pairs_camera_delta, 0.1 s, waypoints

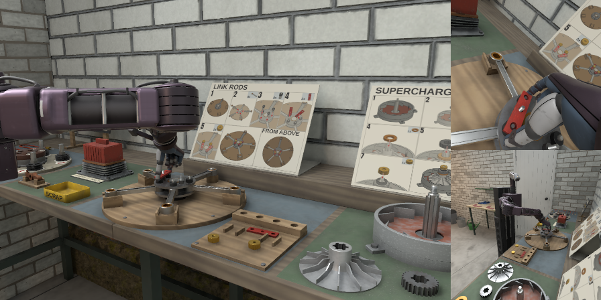R -178 68 1107, -16 95 27, 28 -21 94, 48, tips 13 -2 105, 13 81 106, 5 37 55, -8 35 48, -18 35 44. Base. Camera 384, -1 -98 -22

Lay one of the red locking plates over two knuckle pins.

position x=+0 y=+3 z=+1 rotation rx=+0.2 ry=+0.0 rz=+0.0 grip=-14 thumb thumb_x=+0 thumb_y=+6 thumb_z=+1 index index_x=+0 index_y=-6 index_z=+1 middle middle_x=+0 middle_y=+0 middle_z=+1 ring ring_x=+0 ring_y=-1 ring_z=+1 little little_x=+0 little_y=-1 little_z=+1 | base forward=+0 left=+1 turn_left=+0.0
